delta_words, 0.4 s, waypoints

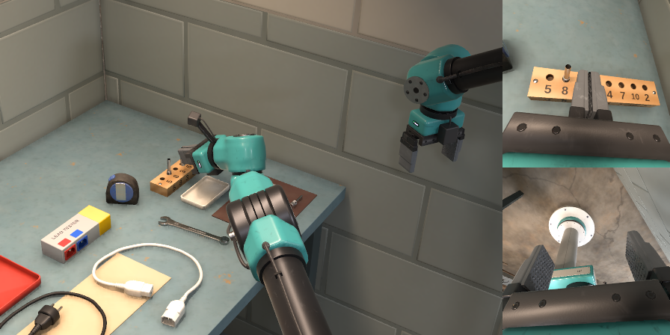R 384 798 1284, 0 100 0, 90 0 44, 94. L -109 969 1530, -72 41 55, 58 -7 81, 2. Camera 1047, 2 55 84, 100 -4 0

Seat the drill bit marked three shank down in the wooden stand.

R right 0 L left 18 down 14 away 14 tipnear 5 cw 6 tipleft 2 close 2
